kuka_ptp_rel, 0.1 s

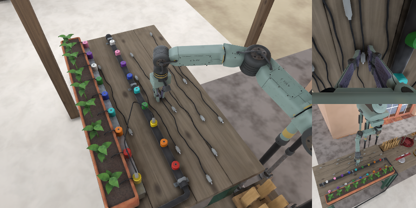R joints 90 102 -99 67 -78 86 -114, 571 -545 20, 0 -4 -100, 100 -1 0, 19. Torso joints 611. Base. Camera 885 103 841, -26 -57 -78, -91 41 0

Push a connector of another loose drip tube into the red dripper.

GRIP(19.2)
